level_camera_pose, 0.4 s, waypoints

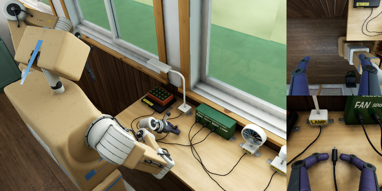R 40 1055 895, 57 70 44, 61 0 -79, 25, tips 0 -21 130, 0 21 131. L -413 762 1077, 0 100 0, 70 0 -71, 126, tips 0 75 146, 0 -74 147. Base. Camera 1058, -9 66 74, 99 13 0
R510764474557570544561500421025t500500500i500500500 L397691519500600500570500429126t500500500i500500500 B500500500

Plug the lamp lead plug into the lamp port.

R510764474556570544561500421014t500506500i500495500 B500501500
